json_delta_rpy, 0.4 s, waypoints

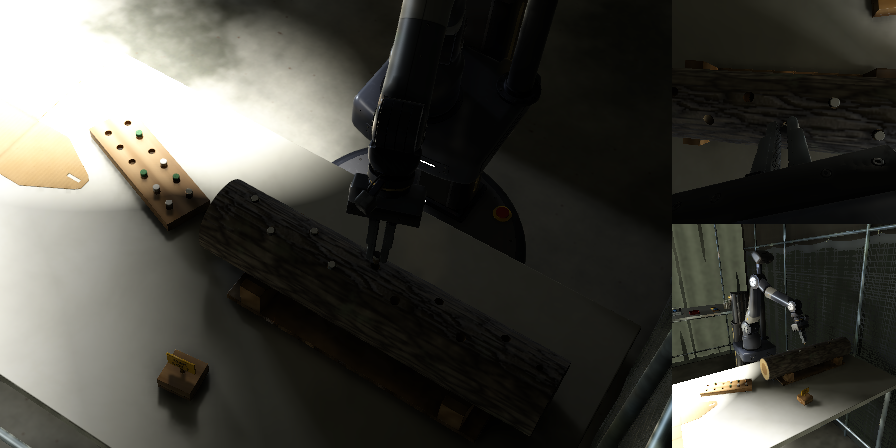R 538 180 193, 32 13 -94, 36 -93 0, 10. Base. Camera 1346 561 1519, -50 -28 -82, -55 84 5

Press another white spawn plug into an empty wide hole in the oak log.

{"arm": {"position": {"x": -0.1, "y": -2.1, "z": -0.3}, "grip": 0.00}}
